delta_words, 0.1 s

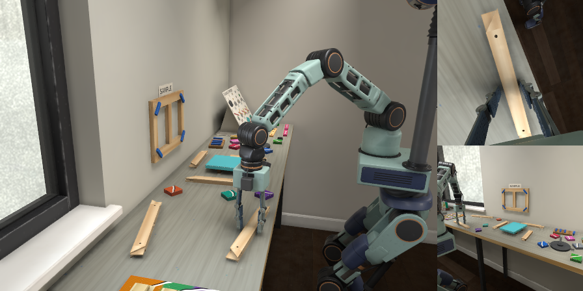R 102 535 977, 1 100 -1, 92 -1 -39, 51. Base. Camera 1362, 0 28 96, 100 -1 0

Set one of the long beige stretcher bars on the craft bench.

R right 0 close 27
